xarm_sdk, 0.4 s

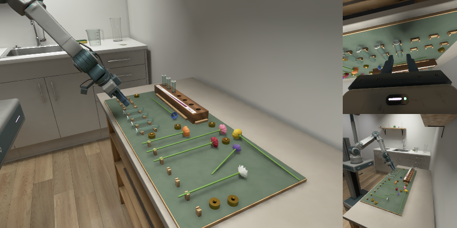R 539 231 900, 56 9 -82, -5 100 7, 36. Base. Camera 439 -679 1273, 28 85 -44, 94 -33 -2
arm.set_servo_cartesian([539.1, 230.9, 900.4, 174.9, 34.3, -180.0])
arm.set_gripper_position(275)
base.move(0.0, 0.0, 0.0)

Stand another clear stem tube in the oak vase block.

arm.set_servo_cartesian([535.8, 228.4, 889.3, 180.0, 35.0, -173.1])
